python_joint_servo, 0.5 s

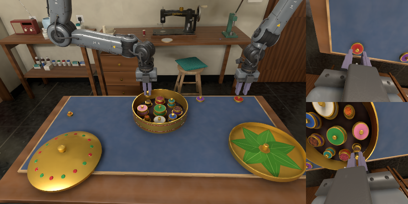R joints -3 23 -88 106 22 -83 67, 57 2 100, 0 0 -100, -1 -100 0, 11. L joints 8 81 -106 101 8 -20 90, 3 480 64, 0 0 -100, 0 -100 0, 28. Torso joints 622. Base. Camera 793 72 596, -80 -5 -60, -4 100 -3
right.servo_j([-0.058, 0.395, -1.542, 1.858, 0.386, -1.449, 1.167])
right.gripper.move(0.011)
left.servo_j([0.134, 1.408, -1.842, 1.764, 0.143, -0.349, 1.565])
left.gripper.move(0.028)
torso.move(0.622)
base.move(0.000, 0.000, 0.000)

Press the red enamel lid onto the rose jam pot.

right.servo_j([-0.097, 0.377, -1.493, 1.778, 0.363, -1.381, 1.147])
right.gripper.move(0.000)
left.servo_j([0.130, 1.383, -1.839, 1.735, 0.142, -0.346, 1.572])
